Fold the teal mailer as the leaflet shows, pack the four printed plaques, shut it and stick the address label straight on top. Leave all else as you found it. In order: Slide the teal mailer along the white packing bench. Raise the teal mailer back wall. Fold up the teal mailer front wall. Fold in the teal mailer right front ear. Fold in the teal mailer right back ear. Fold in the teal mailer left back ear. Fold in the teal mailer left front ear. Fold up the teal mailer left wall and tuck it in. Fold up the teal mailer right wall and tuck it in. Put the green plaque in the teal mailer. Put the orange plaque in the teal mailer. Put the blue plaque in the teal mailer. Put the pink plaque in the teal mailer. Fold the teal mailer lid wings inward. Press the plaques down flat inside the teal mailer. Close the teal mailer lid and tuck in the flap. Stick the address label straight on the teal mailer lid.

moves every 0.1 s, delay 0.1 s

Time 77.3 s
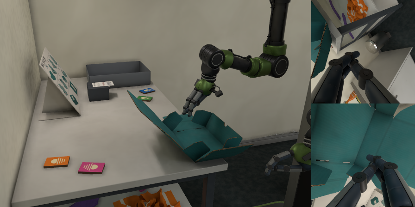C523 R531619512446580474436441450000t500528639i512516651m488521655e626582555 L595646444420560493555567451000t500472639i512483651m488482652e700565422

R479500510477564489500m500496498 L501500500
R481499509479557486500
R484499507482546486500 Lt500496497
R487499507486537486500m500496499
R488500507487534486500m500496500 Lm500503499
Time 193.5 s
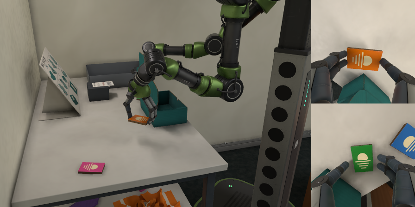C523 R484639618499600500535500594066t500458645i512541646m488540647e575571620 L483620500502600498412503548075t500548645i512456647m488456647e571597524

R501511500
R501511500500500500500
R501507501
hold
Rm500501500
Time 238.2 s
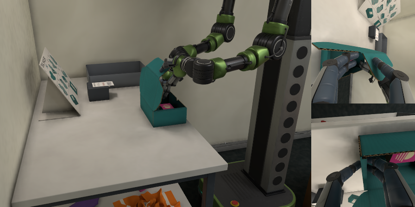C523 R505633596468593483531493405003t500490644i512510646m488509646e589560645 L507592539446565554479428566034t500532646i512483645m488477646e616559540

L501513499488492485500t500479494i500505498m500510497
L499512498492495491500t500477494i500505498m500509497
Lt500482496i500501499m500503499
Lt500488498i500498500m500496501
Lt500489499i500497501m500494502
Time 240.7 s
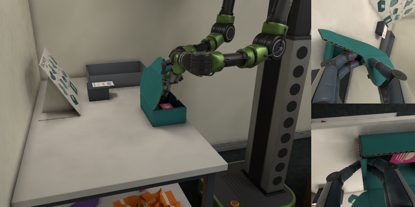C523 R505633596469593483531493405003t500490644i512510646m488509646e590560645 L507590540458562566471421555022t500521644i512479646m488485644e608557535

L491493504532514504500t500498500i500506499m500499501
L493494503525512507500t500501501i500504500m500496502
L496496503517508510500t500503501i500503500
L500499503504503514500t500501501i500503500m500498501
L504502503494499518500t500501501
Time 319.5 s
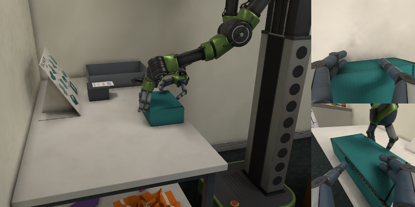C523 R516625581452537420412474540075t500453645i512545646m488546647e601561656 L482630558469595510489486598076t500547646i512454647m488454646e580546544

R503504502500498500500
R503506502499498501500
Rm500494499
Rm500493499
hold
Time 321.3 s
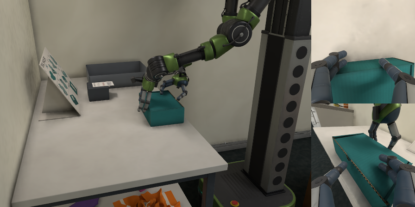C523 R517625582454536419411474538066t500457645i512541646m488540646e602561656 L481628558469595511489485598068t500543646i512457647m488458646e580546543

R493466521504503504500t500512500i500488500m500488500 L509461489508499498500t500488500i500512500m500512500
R481468532509507509500t500512500i500488500m500488500 L522458489516499496500t500488500i500512500m500512500
R470474541515511515500t500512500i500488500m500489500 L531460490524498494500t500497499i500503499m500502500
R459482548519514520500t500504499i500497499m500497499 L538464490529498493500t500487496i500511497m500510498
R453487551522515523500t500514496i500489497m500489497 L540468491531497493500t500498500i500502500m500502500
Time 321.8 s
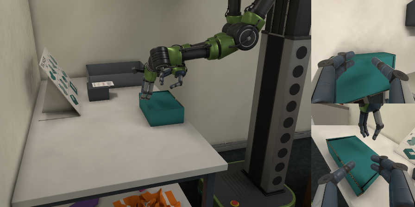C523 R510614594443539428419459541030t500476645i512523647m488522646e609561657 L488612554474592529485466593039t500528645i512472646m488472646e589550539

R449491552524514525500t500503500i500498500m500498500 L534475493527498494500t500489497i500509498m500509498
R447496551525513526500t500512496i500491498m500491498 L525482496520498495500t500502502i500500501m500501501
R445503549526511526500t500496502i500502502m500502502 L515490498512499497500t500494499i500505499m500506499
R444510547527510526500 Lt500504502i500498501m500498501
R444516545527508526500 Li500498501m500498501
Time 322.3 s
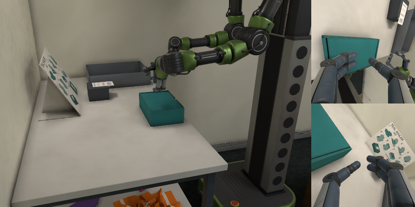C523 R487612617418535454448421532017t500483644i512518646m488517646e607561656 L500603552479580556479440578023t500520644i512480645m488480646e595553536

R445519543526507526500
R450521541525505523500m500501500
R456521538522504520500
R465517529516502514500
R474512519510501509500
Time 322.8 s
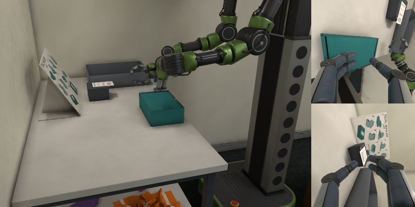C523 R464620635406518471481402503024t500479645i512520647m488520647e593561655 L500603552479580557479440577029t500524645i512477646m488477647e595553536

R485507509505501504500
hold
R499500501
hold
hold
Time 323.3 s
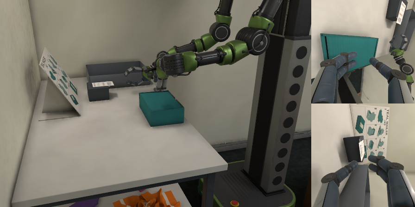C523 R459622639405514472486401496024t500479645i512520647m488520647e588560655 L500603552479580557479440577029t500524645i512477646m488477647e595553536

hold
R490505497
R478511494
R466514490
R460514488
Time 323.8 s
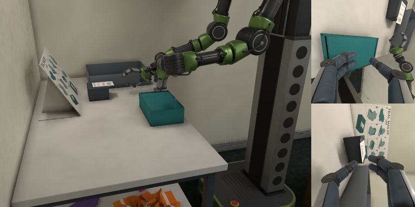C523 R453625637405514473486401497024t500479645i512520647m488520647e580559655 L500603552479580557479440577029t500524645i512477646m488477647e595553536

R461510488
R467505490
R476501493
R484499495
R492498497
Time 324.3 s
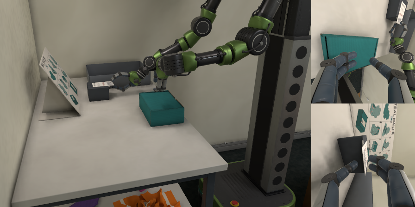C523 R439628633405514473486401497024t500479645i512520647m488520647e560552653 L500603552479580557479440577029t500524645i512477646m488477647e595553536

hold
hold
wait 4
R501498501
hold
hold
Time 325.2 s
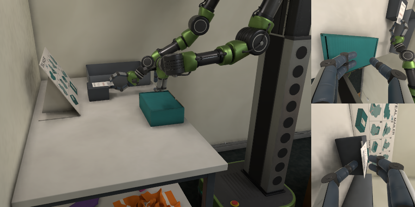C523 R438628633405515473486401497024t500479645i512520647m488520647e558551652 L500603552479580557479440577029t500524645i512477646m488477647e595553536

hold
Rt500504500i500495500m500495500
Rt500505500i500494500
Rt500505500i500494500m500495500
Rt500505500i500494500m500494500
Rt500505500i500494500m500494500
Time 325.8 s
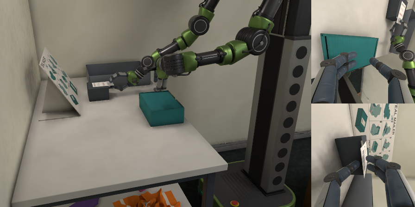C523 R438628633405515473486401497012t500485645i512513647m488514647e558551652 L500603552479580557479440577029t500524645i512477646m488477647e595553536

Rt500505500i500494500m500494500
Rt500505500i500494500m500494500
Rt500505500i500494500m500494500
Rt500505500i500498499
Rt500501500i500497499m500498499
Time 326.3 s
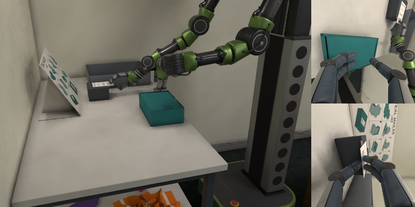C523 R438628633405515473486401497000t500491646i512507647m488507648e558551652 L500603552479580557479440577029t500524645i512477646m488477647e595553536

Rt500505497i500494497m500494497
Rt500510494i500490495m500491495
Rt500512494i500489495m500490495
Rt500512494m500490495
hold
hold
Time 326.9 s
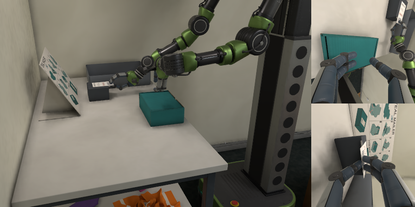C523 R438628633405514473486401497000t500492645i512506647m488506646e558551652 L500603552479580557479440577029t500524645i512477646m488477647e595553536

R503499500
R503497501
R504493501
R506486501
R508478502
R510469503
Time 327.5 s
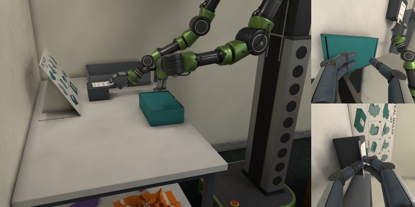C523 R438625633405515472486401496000t500493644i512505646m488506646e563553653 L499603552479580557479440577029t500524645i512477646m488477647e595553536

R510462502
R513461498
R519464494
R529471485
R539479476
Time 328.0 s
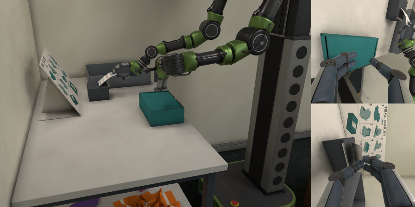C523 R444611632405515473485401496000t500493644i512505646m488506646e579558653 L500603552479580557479440577029t500524645i512477646m488477647e595553536

R547488467500500501500
R550495461
R551499458
R551500456500500501500
R552501456
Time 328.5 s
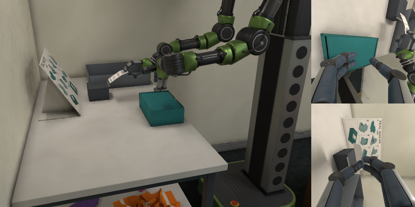C523 R464607617405515473486401496000t500493644i512505646m488506646e597561654 L500603552479580557479440577029t500524645i512477646m488477647e595553536

R552501456
R552501457
R552501457499501500500 L501499501
R552501457
R552501456
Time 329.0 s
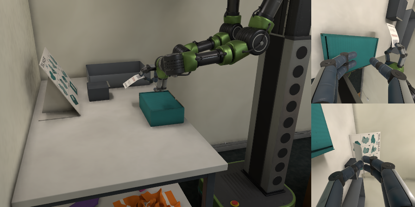C523 R486608597405515474486401496000t500493644i512505646m488506646e606561660 L500603552479580557479440577029t500524645i512477646m488477647e595552536

R551501456500500501500
R550502457t500509496i500489495
R547502459
R542501461
R533501467
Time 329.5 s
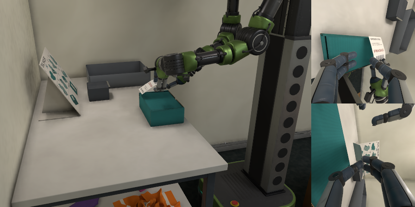C523 R507609579404514475486401496000t500493644i512505646m488506646e604561661 L500603552479580557479440577029t500524645i512477646m488477647e595552536

R524501474
R513501484
hold
hold
hold
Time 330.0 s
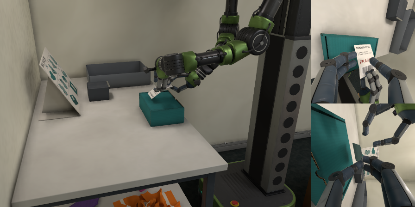C523 R514609570404514475486401496000t500493644i512505646m488506646e602561658 L500603552479580557479440577029t500524645i512477646m488477647e595552536

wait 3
R501500501
hold
hold
R499505501 L501503502
R498511500 L501507504
R497515500500500498500 L501511506
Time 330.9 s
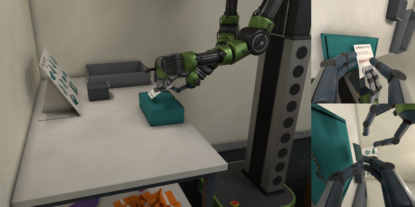C523 R514610570404514474486401496000t500493644i512505646m488506646e602561658 L500604552479580557479440577029t500524645i512477646m488477647e595552536

R498516500501500496500 L501512506
R500514501502500492500 L500510505
R501511501504500487500 L500506504
R502508501505500482500 L499504506
R503506501505500479500 L499505509
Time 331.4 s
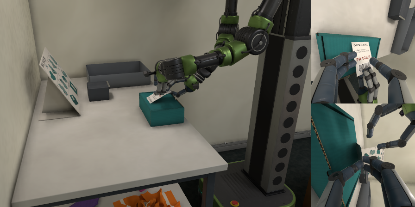C523 R514617570406525475476403493000t500493644i512505646m488506646e601561655 L500608554479580557479440577029t500524645i512477646m488477647e594552536

R503505501506500477500 L497508516500501500500
R503505500506500477500 L496511522
R502505500506500477500 L494514526
R501505500506500479500 L494515527
R501503500505500484500 L494514525
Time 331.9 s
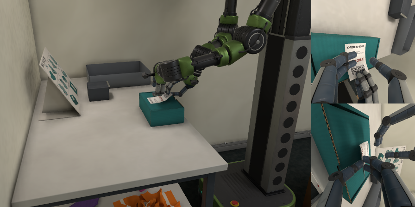C523 R515620570420556479445417486000t500493644i512505646m488506646e597561650 L498613562480580557480440577029t500524645i512477646m488477647e591551539

R501502501503500489500 L496511521
L498506513
R502500501501500497500 L500502507
hold
hold
